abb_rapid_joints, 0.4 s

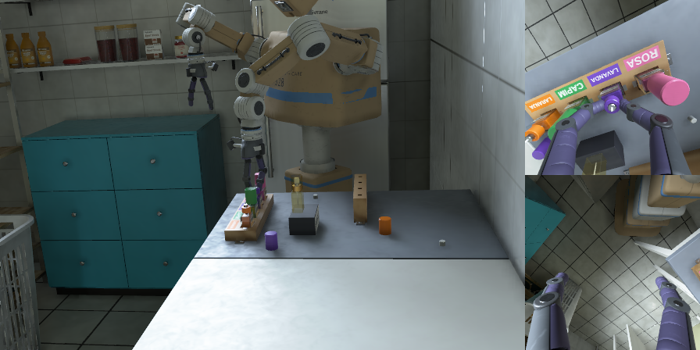R joints 132 42 -104 126 -83 32 82, 308 -269 271, 0 0 -100, 0 100 0, 126, tips 0 -74 146, 0 74 147. L joints 111 17 -135 93 -51 17 -172, 425 223 86, 1 0 -100, -91 -41 -1, 17, tips 0 17 146, 0 -17 147. Torso joints 529. Base. Camera 1321 1584 581, -54 -80 -27, -81 58 -7
T_ROB_R: MoveAbsJ [131.6,42.1,-104.1,126.3,-83.5,32.2,82.5], vmax, fine, tool0;
T_ROB_R: g_MoveTo 126.1;
T_ROB_R: Set_thumb [0.0,-74.4,146.1];
T_ROB_R: Set_index [0.0,73.7,146.7];
T_ROB_L: MoveAbsJ [111.0,17.1,-134.9,93.2,-50.6,16.7,-171.6], vmax, fine, tool0;
T_ROB_L: g_MoveTo 17.5;
T_ROB_L: Set_thumb [0.0,16.7,145.8];
T_ROB_L: Set_index [0.0,-17.3,146.6];
Set_torso [529.4];
Set_base [0.0,0.0,0.0];

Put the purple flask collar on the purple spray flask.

T_ROB_R: Set_index [0.0,73.6,146.8];
T_ROB_L: MoveAbsJ [110.4,17.7,-133.6,92.6,-52.1,16.7,-164.7], vmax, fine, tool0;
T_ROB_L: g_MoveTo 19.1;
T_ROB_L: Set_thumb [0.0,18.9,145.9];
T_ROB_L: Set_index [0.0,-19.1,146.5];
Set_base [0.0,0.1,0.0];
